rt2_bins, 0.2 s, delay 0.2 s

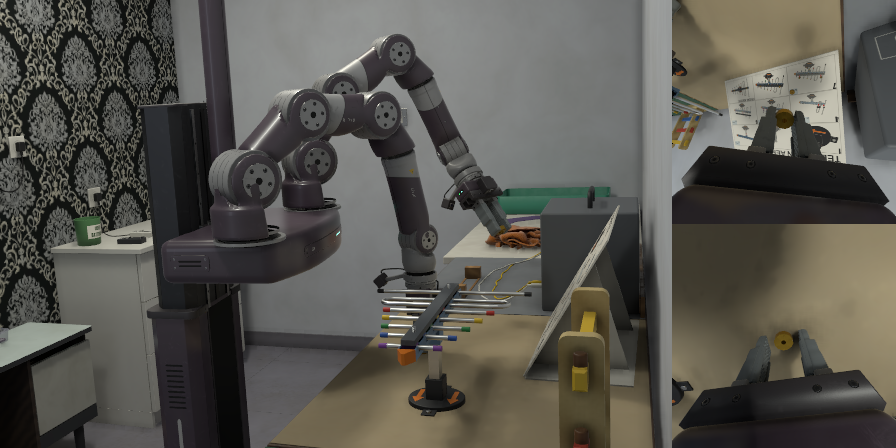R 317 93 22, 1 0 -100, -2 100 0, 41. L 463 315 226, 50 -41 -76, 64 77 0, 24. Base. Camera 596 -1479 535, -27 95 -16, 96 27 -6

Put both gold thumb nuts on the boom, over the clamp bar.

0 128 128 128 128 128 128 144 128 128 128 128 128 128 255 128 128 128
